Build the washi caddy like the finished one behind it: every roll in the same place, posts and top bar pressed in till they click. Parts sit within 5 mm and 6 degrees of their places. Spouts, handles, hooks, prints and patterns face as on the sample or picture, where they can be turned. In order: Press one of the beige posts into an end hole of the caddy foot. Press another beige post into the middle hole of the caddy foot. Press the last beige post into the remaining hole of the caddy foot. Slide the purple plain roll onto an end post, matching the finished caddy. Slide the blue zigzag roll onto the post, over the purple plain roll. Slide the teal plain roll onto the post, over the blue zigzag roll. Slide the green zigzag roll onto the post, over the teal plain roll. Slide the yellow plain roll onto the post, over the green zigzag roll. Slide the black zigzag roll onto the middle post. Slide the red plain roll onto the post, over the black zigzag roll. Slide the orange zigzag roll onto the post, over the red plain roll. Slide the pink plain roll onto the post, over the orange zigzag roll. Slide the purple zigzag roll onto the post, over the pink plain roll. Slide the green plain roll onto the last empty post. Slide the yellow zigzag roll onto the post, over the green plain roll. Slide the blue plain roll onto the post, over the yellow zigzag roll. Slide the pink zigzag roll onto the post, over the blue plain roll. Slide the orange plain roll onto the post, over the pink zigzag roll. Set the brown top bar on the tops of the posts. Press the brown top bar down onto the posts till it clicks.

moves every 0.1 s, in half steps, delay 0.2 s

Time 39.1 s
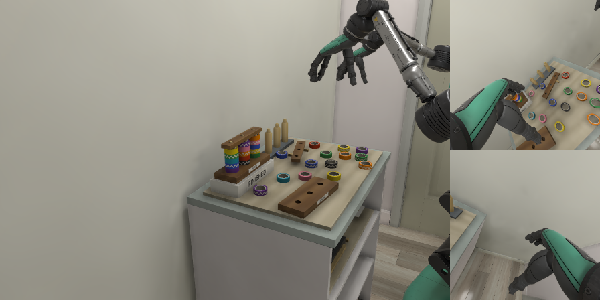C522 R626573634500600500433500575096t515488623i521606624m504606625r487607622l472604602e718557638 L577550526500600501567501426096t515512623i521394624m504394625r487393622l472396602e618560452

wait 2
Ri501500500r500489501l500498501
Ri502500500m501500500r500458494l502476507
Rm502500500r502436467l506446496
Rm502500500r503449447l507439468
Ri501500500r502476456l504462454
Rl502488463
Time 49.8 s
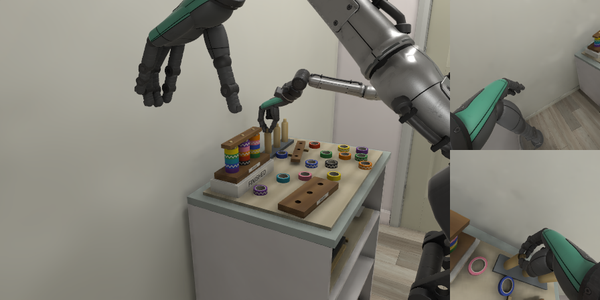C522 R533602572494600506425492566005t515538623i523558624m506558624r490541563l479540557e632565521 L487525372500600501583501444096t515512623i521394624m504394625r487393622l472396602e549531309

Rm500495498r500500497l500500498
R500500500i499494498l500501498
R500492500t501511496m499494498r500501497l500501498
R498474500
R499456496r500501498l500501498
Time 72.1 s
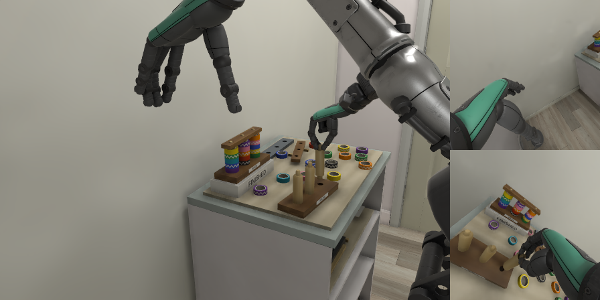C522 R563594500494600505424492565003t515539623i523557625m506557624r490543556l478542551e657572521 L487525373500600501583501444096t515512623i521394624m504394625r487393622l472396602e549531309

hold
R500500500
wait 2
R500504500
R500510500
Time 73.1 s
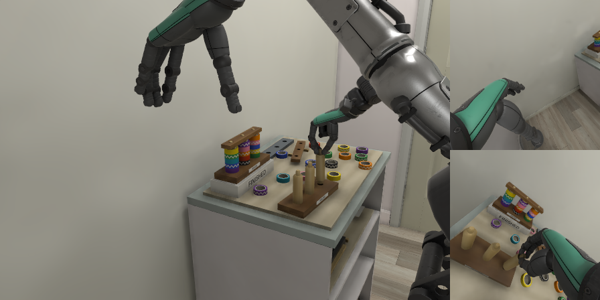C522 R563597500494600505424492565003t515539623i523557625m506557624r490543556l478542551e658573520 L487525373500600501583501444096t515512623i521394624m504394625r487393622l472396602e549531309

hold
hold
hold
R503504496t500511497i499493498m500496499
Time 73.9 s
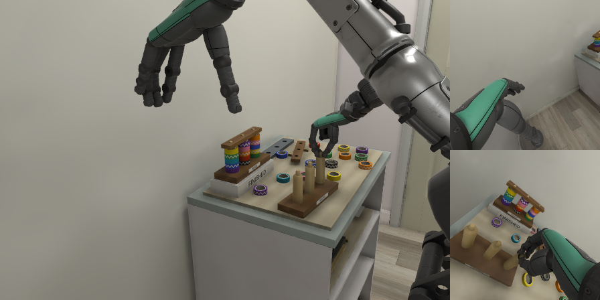C522 R564598499494600505425492565003t515539623i524557625m506557624r490543556l478542551e659574520 L487525373500600501583501444096t515512623i521394624m504394625r487393622l472396602e549532309

R502522500
R502528500
R502532498
R502530500t502513495i498492497m500494498
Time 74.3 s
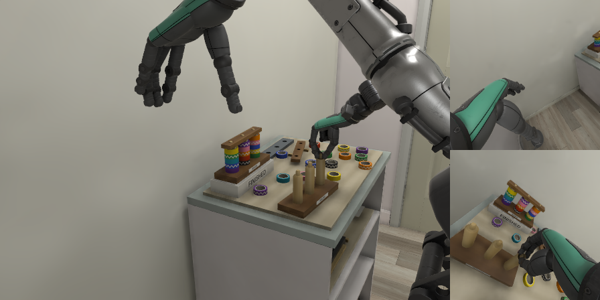C522 R564600499493600506424491565002t515539623i524557625m506556624r490543556l478542551e660574519 L487525372500600501583501444096t515512623i521394624m504394625r487393622l472396602e549531309

R502534500
hold
hold
hold
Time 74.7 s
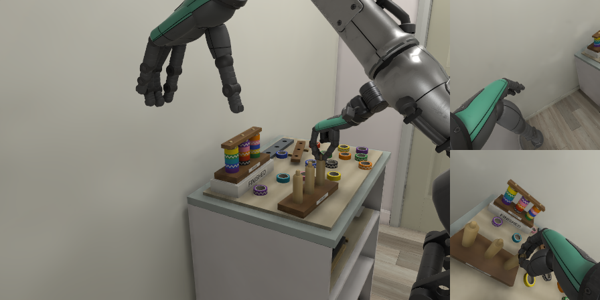C522 R564601499492599506425490565002t515539623i524558625m506556624r490543556l478542551e661574519 L488525372499600501583501444096t515512623i521394624m504394625r487393622l472396602e549532309

R500526500t501507498i499496499m500497499
R500518500t500501500i500501500m500499500
R500508500t500499500m500501500
R500502500498500498500t500498500i500502500m500502500
R500498500t500497500i500502500m500503500
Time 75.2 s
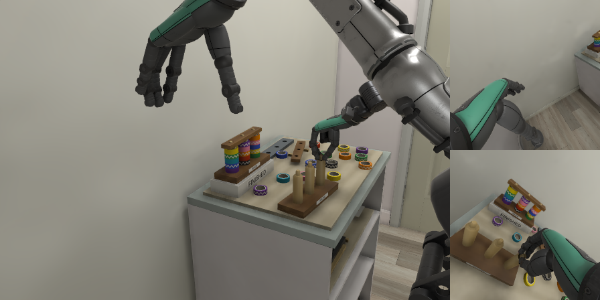C522 R564601499493600506424491565003t515539623i524558625m506557624r490543556l478542551e660574519 L488525372500600501583501444096t515512623i521394624m504394625r487393622l472396602e549532309

R500492500t500497500i500503500m500504500
R502476500t500489501i500509500m500510501r500499502l500499501
R507464507t500484501i500514500m500515501r500498506l501497503
R529476538500506500500t500480501i500517500m501518501r500499505l501498505
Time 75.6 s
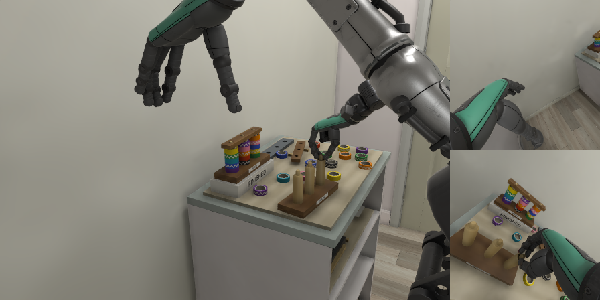C522 R564600499494600505424492565010t515536623i524561625m506560623r490543556l478542551e660574519 L487525373500600501583501444096t515512623i521394624m504394625r487393622l472396602e549531309

R553500570498512500500t500480501i500518500m501519501r500499503e578446520
R566518587498516498500t500483501i500515500m501515501r500500502l500500502e596428519
R568524589498518498500r500500502l500500502e593414514
R568528589496520499500t500495500r500500502
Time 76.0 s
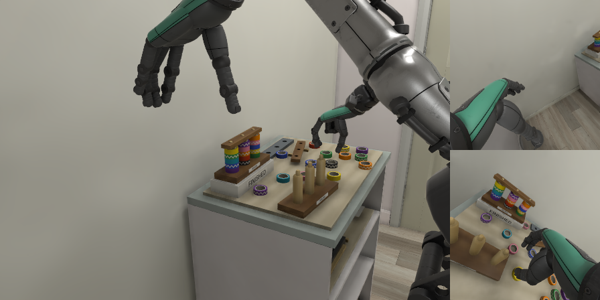C522 R572597509494600505428493569054t515513625i524582625m506582625r490541562l479539556e668568522 L487525373500600501583501444096t515512623i521394624m504394625r487393622l472396602e549531309

R566528589496522499500r500500502
R566528589498524498500r500500502l501500502
R566526589498524498500
R568528589496522497500
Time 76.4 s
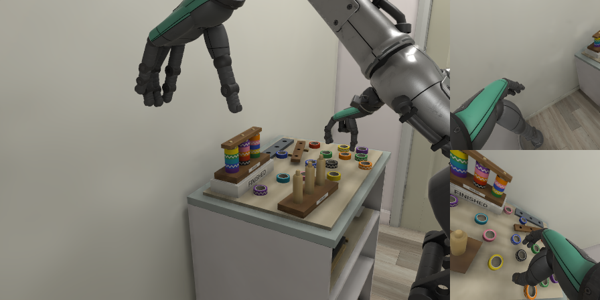C522 R587603528496600503440495580068t515506625i524588625m507588626r490541564l478539558e686547524 L487525373500600501583501444096t515512623i521394624m504394625r487393622l472396602e549531309

R568528589496522497500r500499501
R568528587498522498500
R566526587498520498500
R566528587498518498500
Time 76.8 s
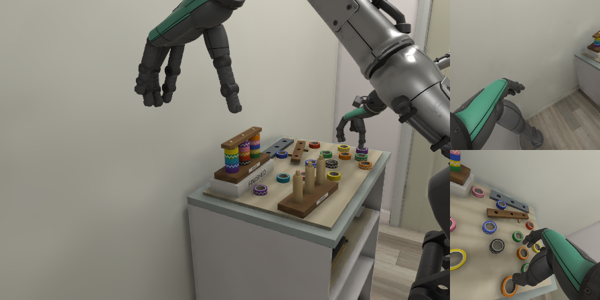C522 R601609547498600501454498589068t515505625i524588625m507588626r490541566l479539559e691526523 L487525373500600501583501444096t515512623i521394624m504394625r487393622l472396602e549531309

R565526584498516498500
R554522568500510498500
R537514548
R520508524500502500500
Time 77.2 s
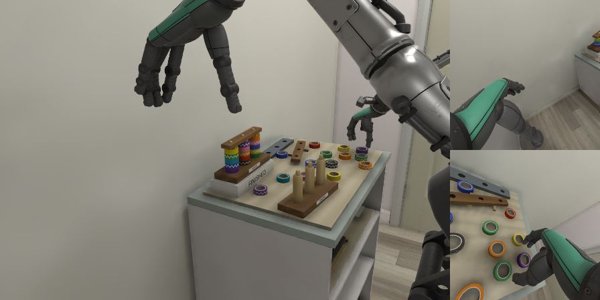C522 R616614565500600500466500594068t515505625i524588625m507588626r490540566l479539559e692519521 L487525373500600501583501444096t515512623i521394624m504394625r487393622l472396602e549531309

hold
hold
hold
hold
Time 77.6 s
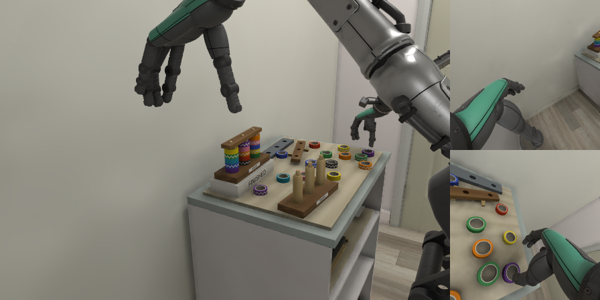C522 R619616570500600500467500594068t515505625i524588625m507588626r490540566l479539559e692518521 L487525373500600501583501444096t515512623i521394624m504394625r487393622l472396602e549531309

R500490500500492500500
R501478496500482500500
R505470485502470500500
R509470473502458500500
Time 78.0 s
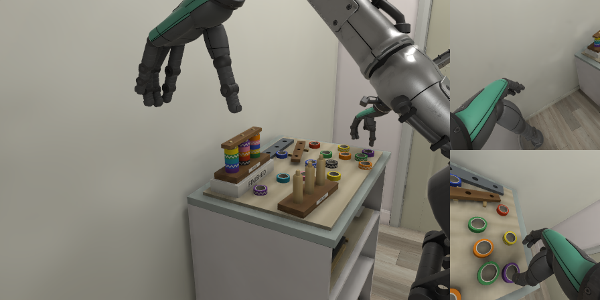C522 R619615570500600500463500593068t515505625i524588625m507588626r490540566l479539559e692517521 L487525373500600501583501444096t515512623i521394624m504394625r487393622l472396602e549531309

R512494470500452500500
R512520472500452500500
R507530483500462500500
R503526495500474500500
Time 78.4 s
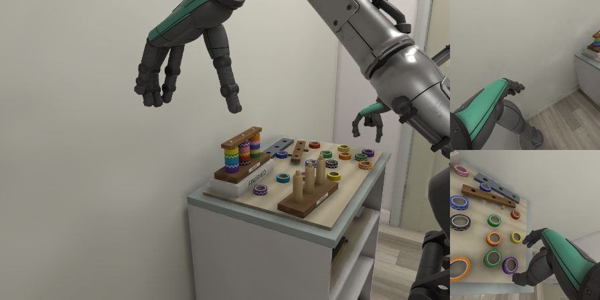C522 R621612564500600501436499577068t515505625i524588625m507588626r490540566l479539559e692506517 L487525372500600501583501444096t515512623i521394624m504394625r487393622l472396602e549531309

R502514498498486500500
hold
R500498500
hold
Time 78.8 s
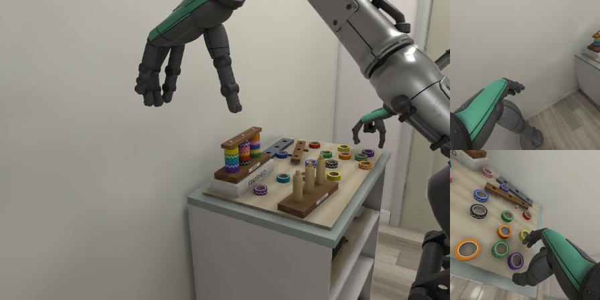C522 R622616563500600500424500565068t515505625i524588625m507588626r490540566l479539559e691507518 L487525373500600501583501444096t515512623i521394624m504394625r487393622l472396602e549531309

R500502500t500501500i500497500m500497500
R500510502t500503500i500495500m500495500
R498518502i500495500
R498526502t500503500i500495500m500495500
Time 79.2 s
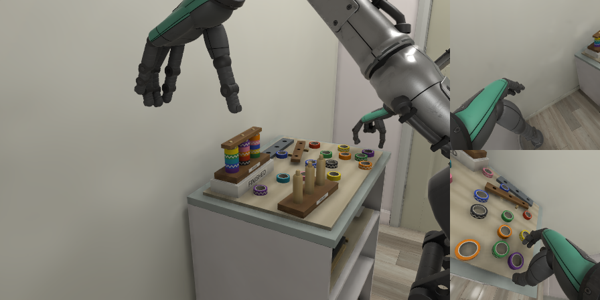C522 R622616563500600500424500565066t515506625i524587625m507587626r490540566l479539559e690507518 L487525373500600501583501444096t515512623i521394624m504394625r487393622l472396602e549531309

R500532502t500503500i500495500m500495500
R500530502t500503500i500495500m500495500
R500522500t500503500i500495500m500495500
R500512500t500503500i500495500m500494500
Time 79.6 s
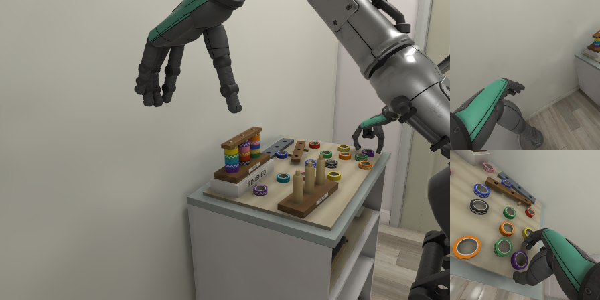C522 R622622563500600500424500565056t515509625i524580625m507581626r490540566l479539559e691513520 L487525373500600501583501444096t515512623i521394624m504394625r487393622l472396602e549531309

Rt500504500i500495500m500494500
Rt500504500i500495500m500494500
Rt500505500i500495500m500494500
Rt500505500i500495500m500494500
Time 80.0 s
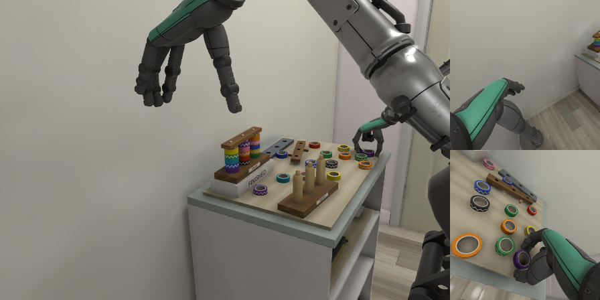C522 R622625563500600500424500565046t515513625i524574625m507574626r490540566l479539559e692516520 L487525373500600501583501444096t515512623i521394624m504394625r487393622l472396602e549531309

Rt500505500i500495500m500494500
Rt500501500i500495500m500499500
Ri500495500
R500496500t500506499i500499500m500496499
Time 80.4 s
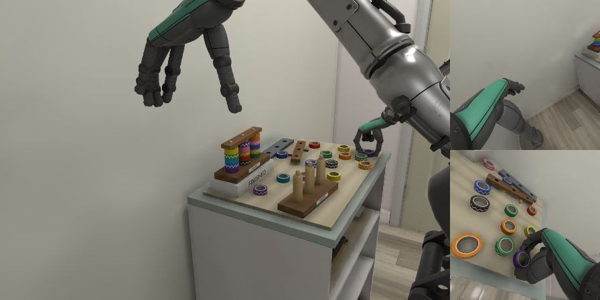C522 R622625563500600500424500565037t515516625i524568625m507568626r490540566l479539559e692516520 L487525373500600501583501444096t515512623i521394624m504394625r487393622l472396602e549531309

R498478498t501514498i499496499m499492498r500500498l500500499
R495456493t501519497i499494498m499491497r500500497l500500497
R482432478t501517497l501500497
R463422460t501518497i499492498m500490497r500500497
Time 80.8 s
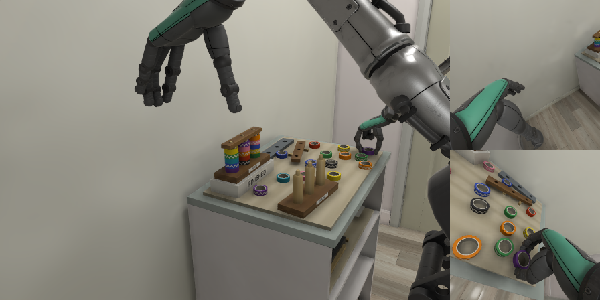C522 R621621563500600500424500565035t515517625i524567626m506568626r490540565l479539559e692514520 L487525373500600501583501444096t515512623i521394624m504394625r487393622l472396602e549531309

R445434440t501519496m500489496r500500497l501501498
R433458426t502521496i499491498l500500498
R428472420500498500500t502523495i499490497m500488495r500500497l500500498
R427476418l500500498
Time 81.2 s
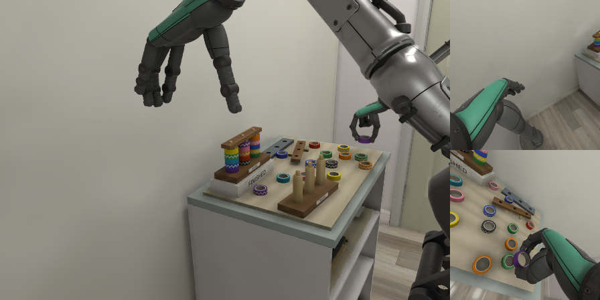C522 R612607553500600500424500565034t515518625i524567625m506568626r490540561l479540555e690503516 L487525372500600501583501444096t515512623i521394624m504394625r487393622l472396602e549531309

R427478418500498500500r500501497l500501498
R430478421m499488496l500501498
R443482436498498502500e491576525
R460488453r500501498l500501499e499584516
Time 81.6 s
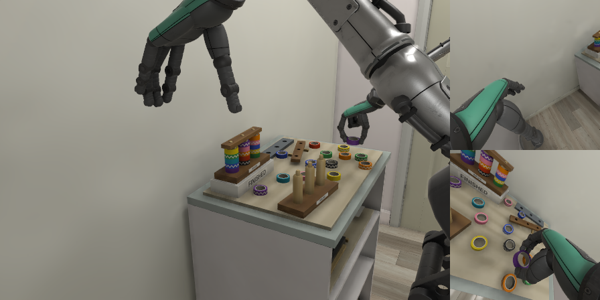C522 R596602535500600501423500564034t515518625i524566625m507567626r490540558l479540553e689510520 L487525373500600501583501444096t515512623i521394624m504394625r487393622l472396602e549531309

R469490463500498500500e504632509
R468490465e503672495
R458486455r499502499l500501499e471682484
R442488433498500500500e424670481
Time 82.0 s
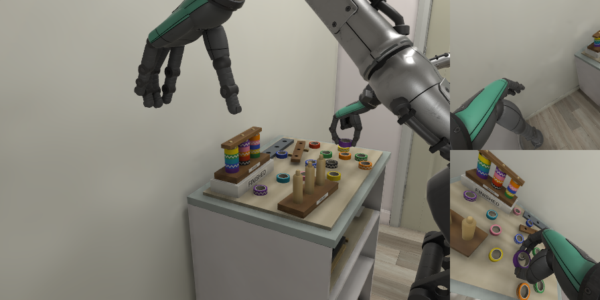C522 R587599525500600501422500563034t515518625i524566625m506567626r490541556l478541552e690532524 L487525373500600501583501444096t515512623i521394624m504394625r487393622l472396602e549532309

R425478416500496500500e389636484
R422478411e375600483
R423478413500498500500
R425476416500498500500
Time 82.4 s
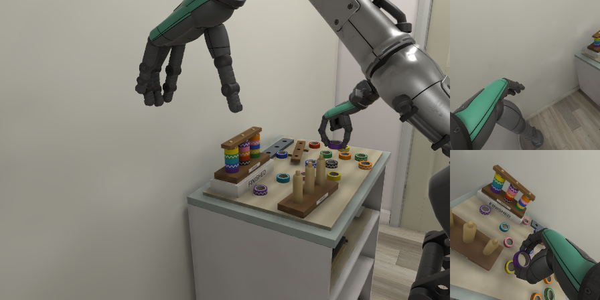C522 R574596511500600500422500562034t515518625i524566625m506567626r490543556l478542551e676567520 L487525373500600501583501444096t515512623i521394624m504394625r487393622l472396602e549531309

R427476414500496500500
R427478416
R427484416
R427492416498498500500
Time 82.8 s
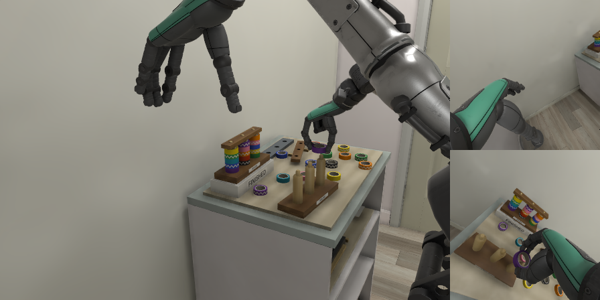C522 R558591493500600501421500561034t515518625i524566625m506567626r489543556l478542551e648579515 L487525373500600501583501444096t515512623i521394624m504394625r487393622l472396602e549531309

R440504431
R462520456
R482522478500500502500
hold
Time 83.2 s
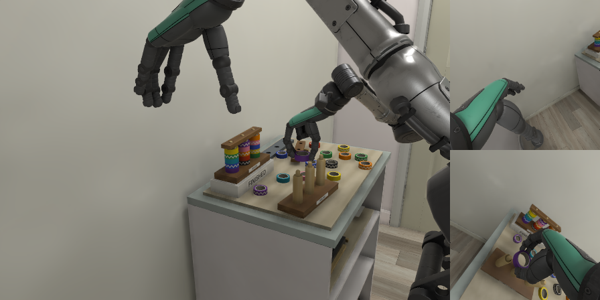C522 R543590477501600500420500560034t515518625i524566625m506567626r489543556l478542551e626581506 L487526372500600501583501444096t515512623i521394624m504394625r487393622l472396602e549531309

R500502500
hold
hold
R498512500
R494530499e508502502
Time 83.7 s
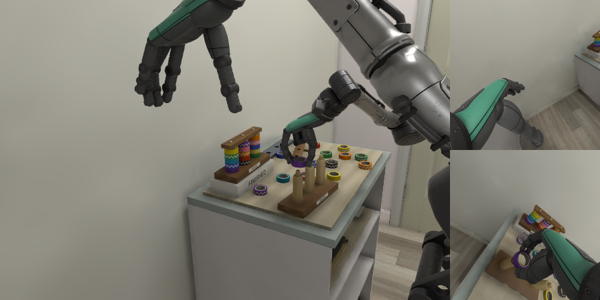C522 R542593476500600500420500560034t515518625i524566625m506567626r489543556l478542551e625582504 L487525373500600501583501444096t515512623i521394624m504394625r487393622l472396602e549531309

R496550499
R498564500
R500578500
R500584500
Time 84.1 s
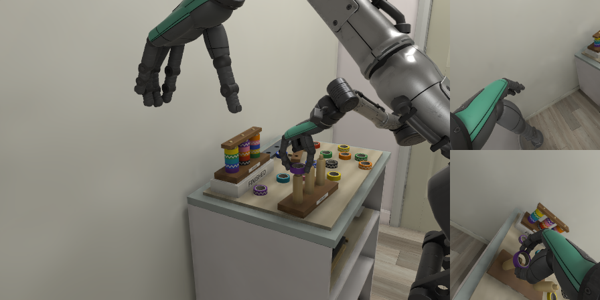C522 R541599475500600500420500560034t515518625i524566625m506567626r489543556l478542551e627583504 L487525373500600501583501444096t515512623i521394624m504394625r487393622l472396602e549531309

R502576500
R500556500
R500532500
hold
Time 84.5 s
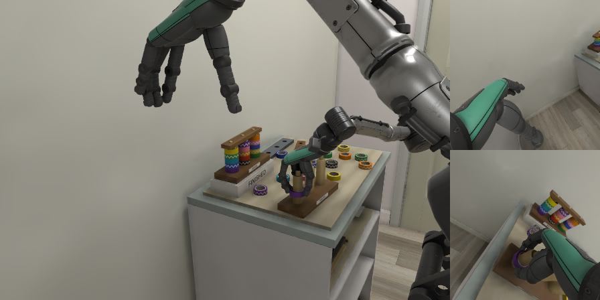C522 R541616475500600500420500560034t515518625i524566625m506567626r489543556l478542551e633587502 L487525373500600501583501444096t515512623i521394624m504394625r487393622l472396602e549532309

hold
hold
R502500498t501516497i499493498m500491497
Rt500505499i500498499m500497499
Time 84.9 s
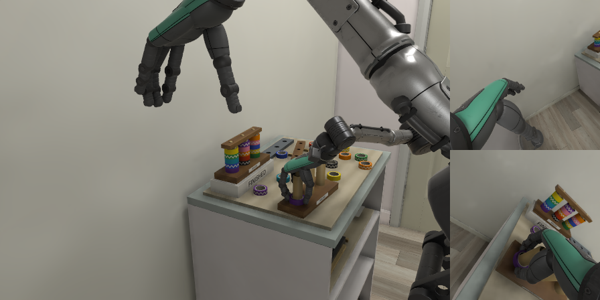C522 R541620475500600500420500560034t515518625i524566625m506567626r489543556l478542551e634588501 L487525373500600501583501444096t515512623i521394624m504394625r487393622l472396602e549531309

Rt500499500i500501500m500501500
Rt500499500i500502500m500502500
R500498500t500499500i500502500m500502500
R500492500t500498500i500503500m500503500
